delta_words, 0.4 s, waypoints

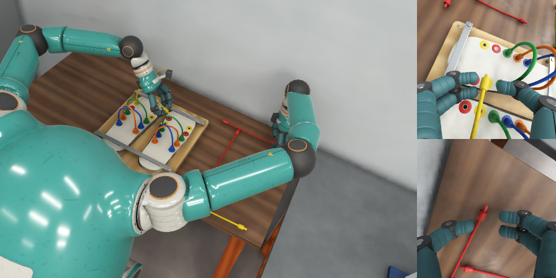R 382 946 810, 1 100 -2, 5 -2 -100, 32, tips 0 -25 130, 12 24 131, -12 24 131. L -5 897 852, 53 79 -31, -23 -23 -95, 24, tips 0 22 130, 12 -19 131, -12 -19 131. Base. Camera 1752, 12 76 64, 99 -15 0

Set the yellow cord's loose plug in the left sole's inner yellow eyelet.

R open 1t500500501i500500500m500500500 L right 1 down 3 near 1 close 14t500494500i500509500m500509500 B500500500
